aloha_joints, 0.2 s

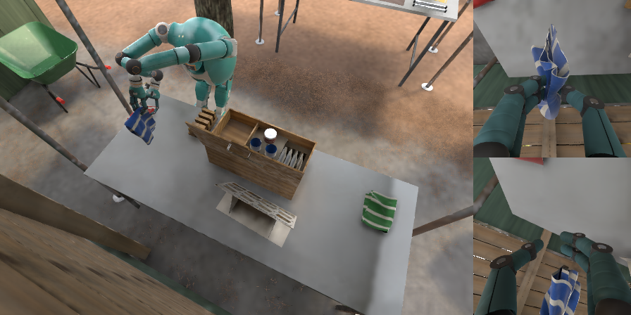R joints 81 56 -65 128 23 -88 -32, 554 -116 175, 80 3 -60, -31 87 -38, 26, tips 0 -22 145, 12 20 147, -12 21 147. L joints 140 23 -110 31 -58 81 118, 694 19 395, 38 0 -93, 9 99 3, 1, tips 0 11 146, 12 -7 147, -12 -7 146. Torso joints 425. Base. Camera 1235 861 1382, -43 -23 -87, -42 91 -3
[2.450, 0.397, -1.920, 0.534, -1.020, 1.406, 2.058, 0.01, 0.000, 0.011, 0.146, 0.012, -0.007, 0.147, -0.012, -0.007, 0.146, 1.421, 0.976, -1.138, 2.233, 0.398, -1.537, -0.559, 0.20, 0.000, -0.022, 0.145, 0.012, 0.020, 0.147, -0.012, 0.021, 0.147, 0.425, 0.000, 0.000, 0.000]

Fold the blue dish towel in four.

[2.450, 0.398, -1.920, 0.535, -1.020, 1.405, 2.059, 0.00, 0.000, -0.006, 0.138, 0.012, 0.006, 0.141, -0.012, 0.005, 0.141, 1.403, 0.877, -1.150, 2.223, 0.225, -1.606, -0.440, 0.21, 0.000, -0.023, 0.146, 0.012, 0.021, 0.147, -0.012, 0.021, 0.147, 0.425, 0.000, 0.000, 0.000]
